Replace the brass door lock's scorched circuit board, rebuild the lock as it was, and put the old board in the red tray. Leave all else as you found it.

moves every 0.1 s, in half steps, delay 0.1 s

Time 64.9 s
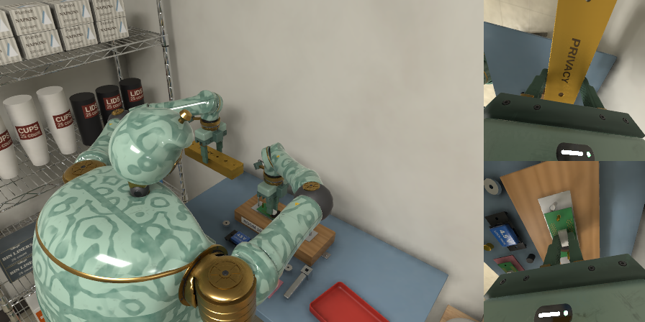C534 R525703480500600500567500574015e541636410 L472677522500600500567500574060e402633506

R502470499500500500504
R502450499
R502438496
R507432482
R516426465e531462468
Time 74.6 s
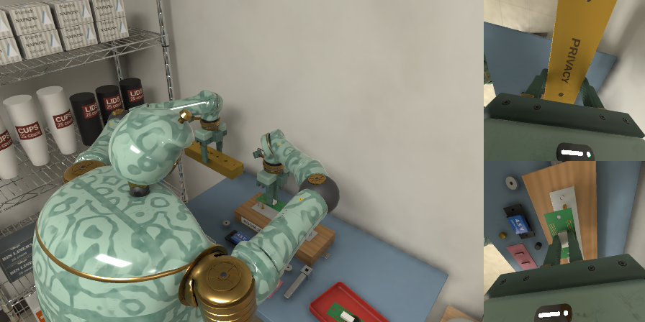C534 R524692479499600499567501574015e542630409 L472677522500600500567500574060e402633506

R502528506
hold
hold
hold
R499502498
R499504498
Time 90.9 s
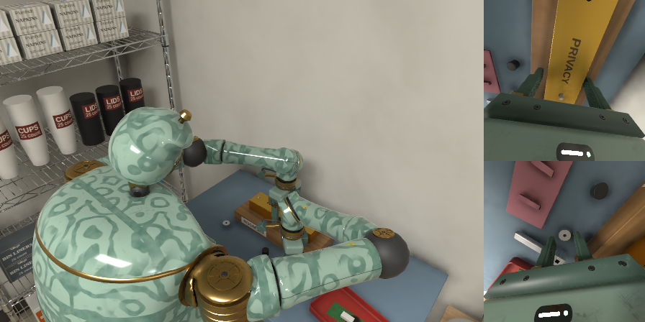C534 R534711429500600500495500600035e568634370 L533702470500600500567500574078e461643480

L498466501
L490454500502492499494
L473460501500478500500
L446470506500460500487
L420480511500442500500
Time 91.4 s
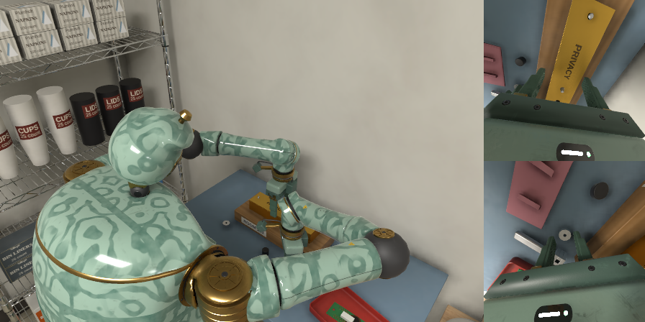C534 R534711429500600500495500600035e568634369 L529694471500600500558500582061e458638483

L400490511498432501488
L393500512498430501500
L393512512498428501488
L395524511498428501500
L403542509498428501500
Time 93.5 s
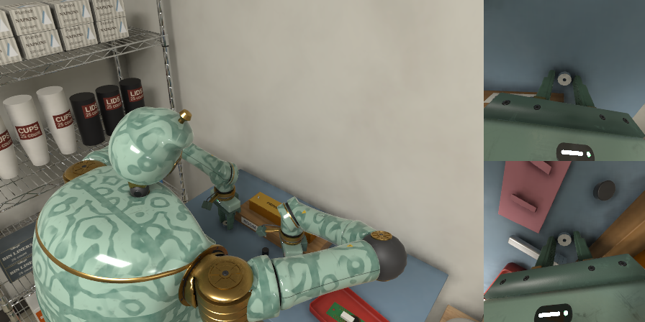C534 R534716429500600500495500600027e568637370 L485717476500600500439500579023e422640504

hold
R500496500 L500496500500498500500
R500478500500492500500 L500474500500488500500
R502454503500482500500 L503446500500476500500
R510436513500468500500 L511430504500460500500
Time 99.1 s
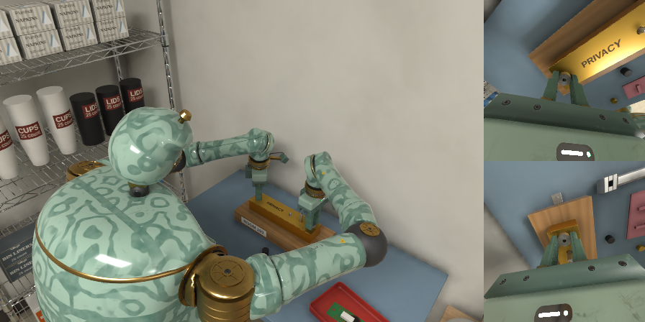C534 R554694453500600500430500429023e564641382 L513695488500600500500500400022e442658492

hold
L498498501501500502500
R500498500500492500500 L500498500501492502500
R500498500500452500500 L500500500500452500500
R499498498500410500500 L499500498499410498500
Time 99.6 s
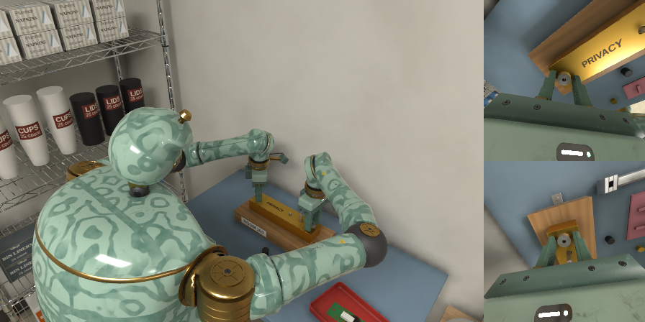C534 R554695453500600500435500424033e564640382 L513696488500600500508500400032e442657492

R497498500500392500500 L499498498499392498500
R497498500500388500500 L500498500500388500500
R500498500501388502500 L498498501500388500500
R500500500500388503500 L497498500502388499500
R499498498500388500500 L499498498502388499500
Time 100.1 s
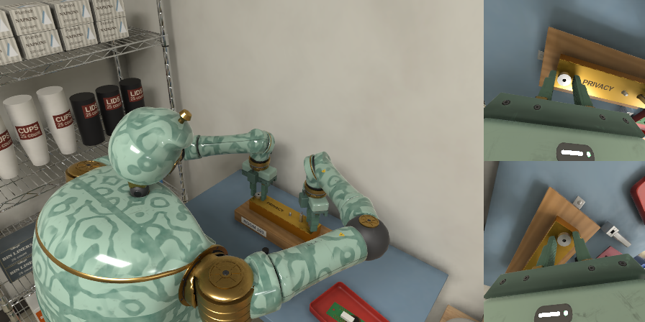C534 R554695453500600500532500405032e564635382 L513696488500600500590500456032e441649495

R499498498500388500500 L500498500499388498500e498482504
R499498498501388502500 L500498500499388498500
R500500500501388502500 L499500498500388500500
R500500500500388500500 L499498498500388500500
R499498498500388500500 L500498500500388500500
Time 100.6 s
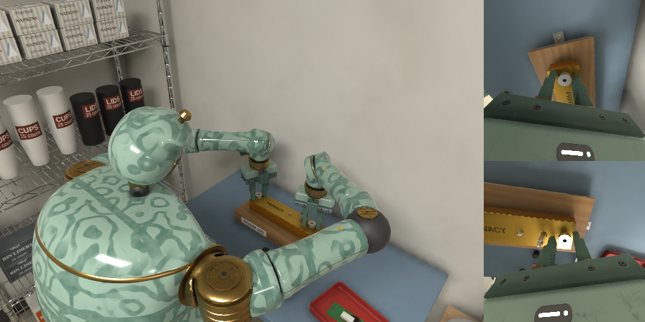C534 R554695453500600500596500472032e563631382 L513696488500600500588500548032e441644496

R499498498501388502500 L498498501500388500500
R499500498500388503500 L499498498500388497500
R498498501501388502500 L499498498500388497500
R498498501500388500500 L499500498500390500500
R499498498500388500500 L499500498500390500500
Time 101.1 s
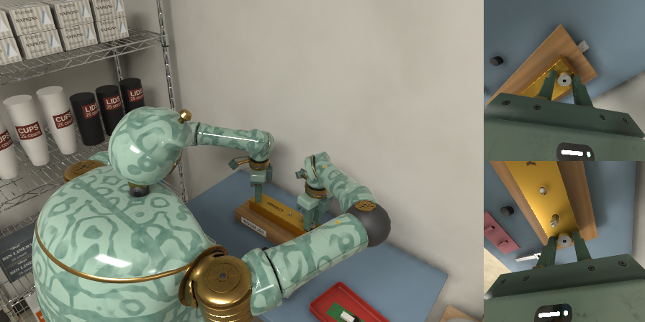C534 R553695454500600500563500578032e562626383 L513696488500600500489500599032e441635497

R499498498501388502500 L500498500499388498500
R499500498501388502500 L500498500499388498500
R500500500500388500500 L497498500500388500500
R500498500500388500500 L497498500500388500500
R499498498500396500468 L499498498500396500468
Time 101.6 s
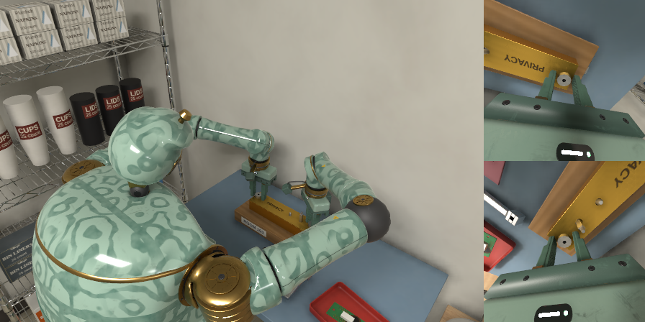C534 R553695454500600500472500596032e562624383 L513696488500600500412500548032e441629496

R499498498498436501500 L500498500500436500500
R500500500500478500500 L497498500500478500500
hold
R498500501500508500500 L497498500500510500500
R498500501500550500500 L497498500500552500500
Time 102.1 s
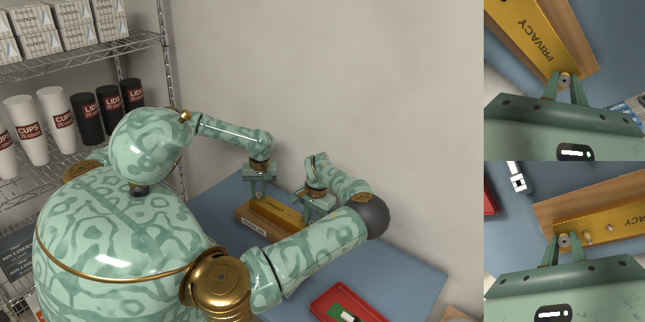C534 R553695453500600500429500570022e562623384 L513696488500600500400500499022e442625495

R498500501500594500500 L497498500500594500500
R500500500499614498500e503514498 L498498501500614500500
R500498500500618497500 L498498501500618500500
R500498500500620497500 L498498501500618500500
R499498498499618498500 L498498501500616500500
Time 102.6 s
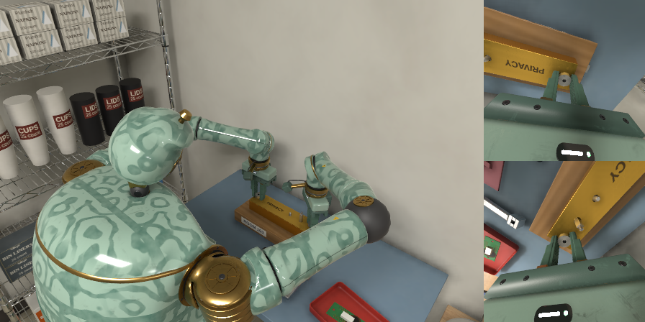C534 R553695454500600500513500599022e562626383 L513696488500600500439500579022e441633497

R499498498499616498500 L498498501501616502500
R499498498499616498500 L500498500501616502500
R499498498499618498500 L500498500500616500500
R499498498499618498500 L499498498500616500500
R499498498499616498500 L499498498500616500500
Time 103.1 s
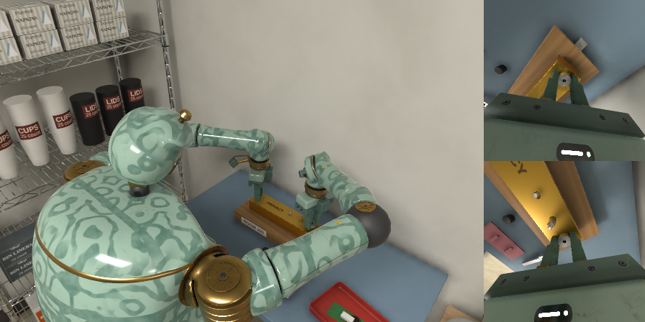C534 R554695454500600500595500532022e563629383 L513696488500600500544500590022e440641497

R498498497499616498500 L499498498501616502500
R498498497499616498500 L499498498501616502500
R498498497499616498500 L499498498500618500500
R498498497499616498500 L499498498500618500500
R498498497499616498500e502524499 L499498498501616502500
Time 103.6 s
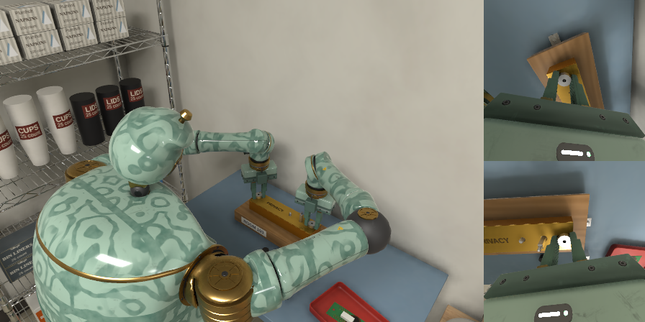C534 R554695454500600500578500438022e563632382 L513696488500600500599500511022e441647496

R498498497499616498500 L499498498501616502500
R498498497499616498500 L499498498501616502500
R498498497499616498500 L499498498501616502500
R499498498499618498500 L499498498501616502500
R499498498499618498500 L499498498501616502500
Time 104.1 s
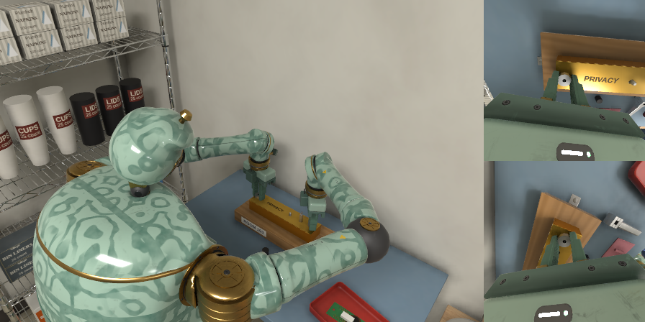C534 R554695453500600501469500405022e564639381 L513696488500600500545500411022e442656493

R499498498499608498500 L499498498501608502500
R499498498500566500500 L499498498501568502500
R499498498500524500500
hold
L497498500500500500500
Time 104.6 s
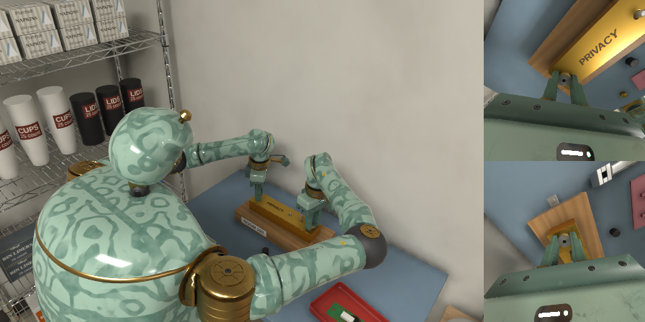C534 R554695453500600500418500443022e564642381 L513696488500600500483500401022e443659491

hold
hold
R499496498500498500510 L499498498500500500510
hold
hold
hold
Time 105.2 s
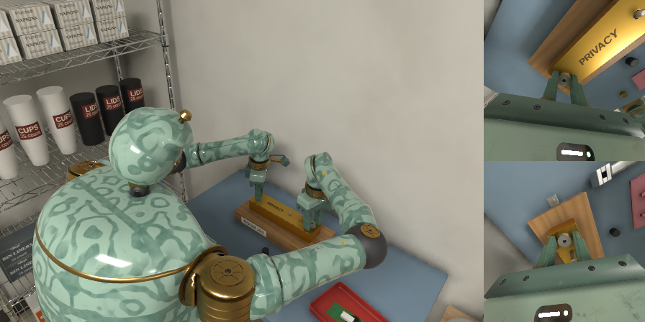C534 R554695453500600500418500442032e564642381 L513696488500600500483500401022e443659492

R498500501
hold
R499500498500492500500 L498498501500492500500
R499498498500454500500 L498498501500452500500e500494503
R499498498500410500500 L499498498500410500500
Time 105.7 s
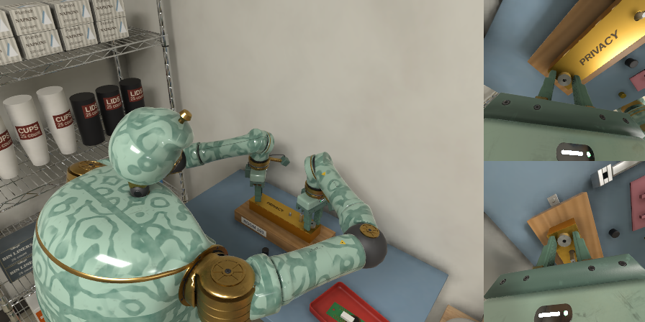C534 R554695453500600500423500436032e564642381 L513696488500600500490500400032e442658492

R499498498500392500500 L499500498500392500500
R500498500500388500500 L499498498502388499500
R500500500500388500500 L499498498502388499500
R499498498501388502500 L499498498499388498500
R499498498501388502500 L500498500499388498500
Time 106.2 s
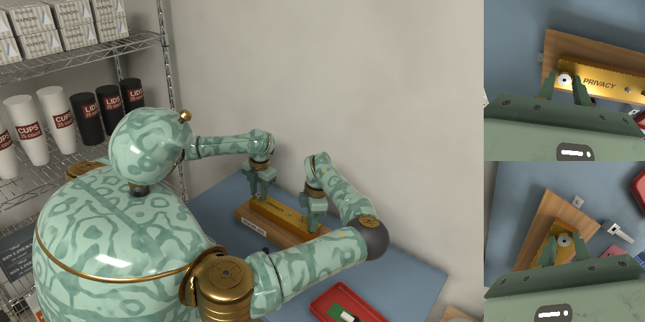C534 R554695453500600500525500403032e564635382 L513696488500600500586500450032e441651495

R500498500500388500500 L500498500500388500500
R498498501500388500500 L497498500500388500500
R497498500501388502500 L497498500500388497500
R499498498501388502500 L499498498502388499500
R500500497500388500500 L499498498500388500500
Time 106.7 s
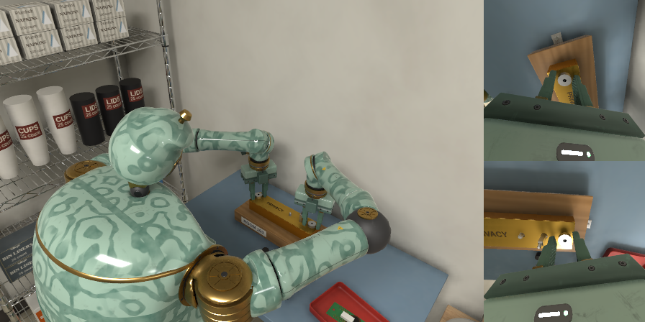C534 R553695453500600500597500476032e563631382 L513696488500600501586500552032e441643496

R500500500500388500500 L500498500499388498500
R498498501500388500500 L500498500499388498500
R497498500500388500500 L499498498500388500500
R499498498500388503500 L499498498500388500500
R499498498500388503500 L499498498499388498500
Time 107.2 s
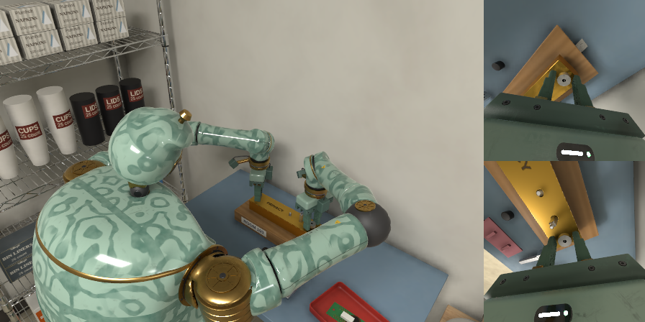C534 R553695453500600500568500573032e563627383 L513696488500600500495500600032e441635497

R500498500501388502500 L499498498499390498500
R497498500500388500500 L499500498500388500500
R499500498500388500500 L499500498500388500500
R500500500501388502500 L500498500502388499500
R500498500501396502468 L500498500502396499468
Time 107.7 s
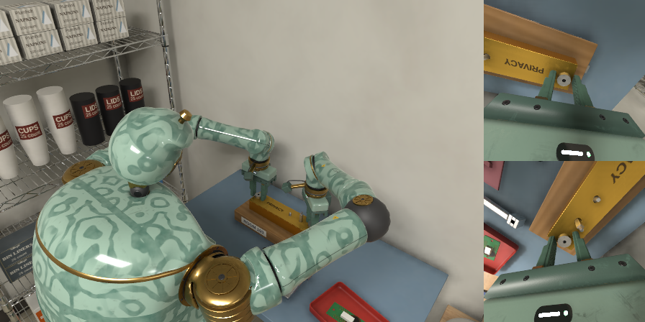C534 R553695454500600500468500595032e562624384 L513696488500600500410500544032e442628496

R499498498500436500500 L499498498500436500500
R497498500500478500500
L497498500499498498500
R498498501500508500500 L497498500500508500500
R498498501499550498500 L497498500500550500500
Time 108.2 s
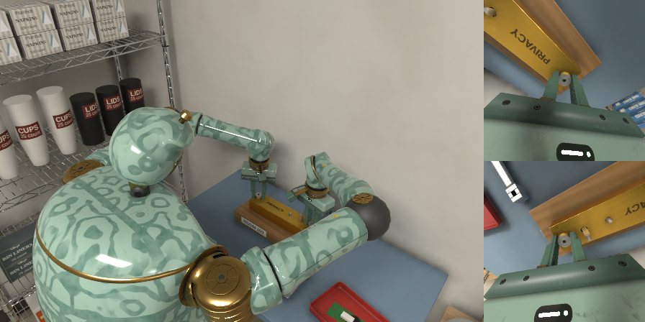C534 R553695453500600500443500582023e562623383 L513696488500600500402500517022e442626495

R500498500499594498500 L497498500500594500500
R500498500499614498500 L497498500500614500500
R499498498500618500500 L499498498498618501500
R499498498500618497500 L497498500500618503500
R499498498499618498500e503516498 L497498500501616502500
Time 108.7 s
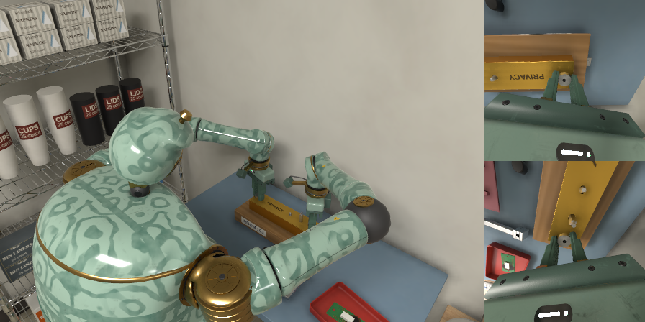C534 R553695454500600500530500595023e562625383 L513696488500600500454500589022e441632496

R499498498500616500500 L497498500500616500500
R499498498502616499500 L497498500500616500500
R499498498499618498500 L497498500501616502500
R500498497499618498500 L499498498501616502500
R500498497500616497500 L499498498501616502500
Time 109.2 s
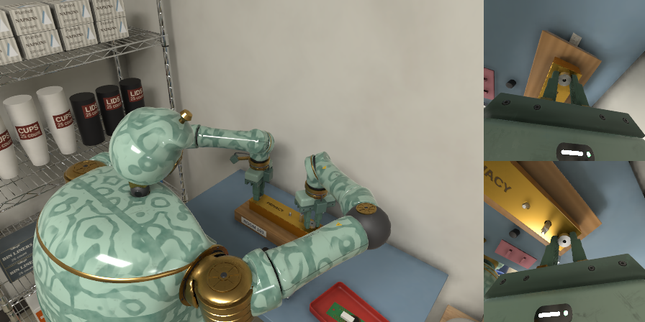C534 R554695454500600500600500504023e563630383 L513696488500600500567500574022e440642497

R498496497500616497500 L499498498501616502500
R498496497499616498500 L499498498501616502500
R498496497500616500500 L499498498501616502500
R499496498500616500500 L499498498501616502500
R499496498499616498500 L499498498500618503500
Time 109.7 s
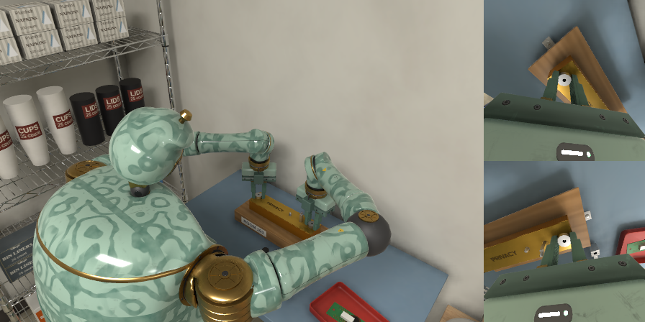C534 R554695453500600500548500412022e564634382 L513696488500600500596500473022e441649495

R499496498499616498500 L499498498500618503500
R499496498499618498500 L499498498501616502500
R500496497500618500500 L499498498500616500500e506532488
R500496497500616500500 L500498500500616500500
R500496497499616498500 L500498500501616502500
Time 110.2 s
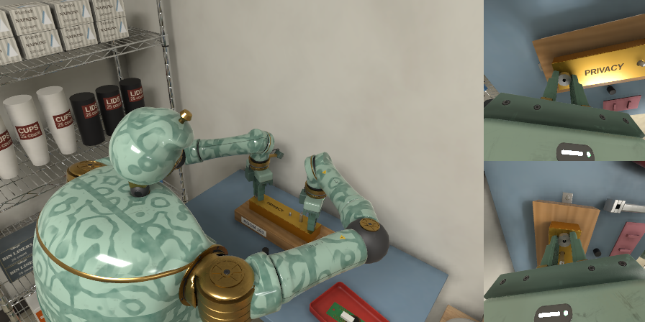C534 R554695453500600501443500418022e564639381 L513696488500600500518500402022e442657492

R500496497499608498500e497526502 L500498500501608502500
R500496497500568500500 L500498500500566500500
R500496497500524500500 L500496500500522500500
hold
L500496500500500500500
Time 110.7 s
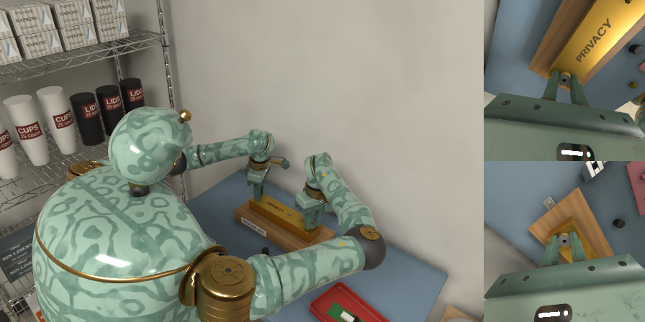C534 R554695453500600500409500458022e563643381 L513696488500600500466500406022e443660491

hold
R500496497500498500510 L500496500500498500510
hold
hold
L499500498
R497500500500492500500 L499500498500492500500
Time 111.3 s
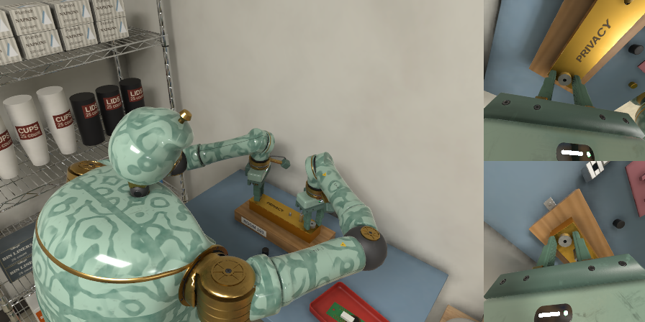C534 R554695453500600501409500458032e564643381 L513696488500600500466500406032e443660491

R497498500500452500500 L499500498500452500500
R499498498500410500500 L499498498500410500500
R500498500500392500500 L499498498502392499500
R500498500500388500500 L497498500502388499500e495480509
R498498501500388500500 L499498498499388498500
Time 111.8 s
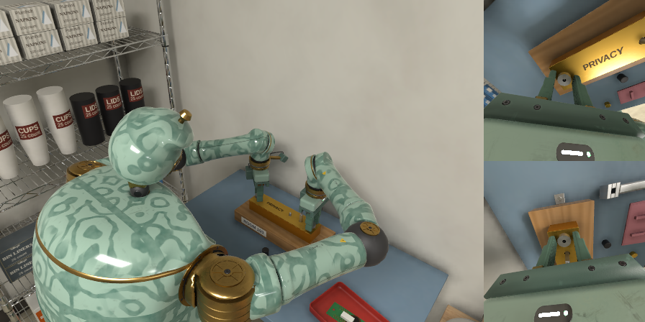C534 R554695453500600500456500410032e564638382 L513696488500600501533501405032e442655493

R497500500501388502500 L500498500499388498500
R499498498501388502500 L498498501502388499500
R502498499500388500500 L499498498502388499500
R500498500500388500500 L499498498499388498500
R497498500501388502500 L499498498499388498500
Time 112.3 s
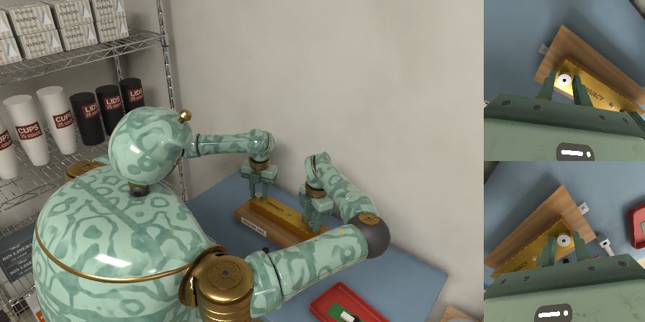C534 R554695453500600500549500413032e564634382 L513696488500600501596500473032e441649495

R497498500501388502500 L498498501500388500500
R499498498500388500500 L499498498500388500500
R500500500500388500500 L499498498500388500500
R500498500501388502500 L499498498499390498500
R499498498501388502500 L499498498500388497500
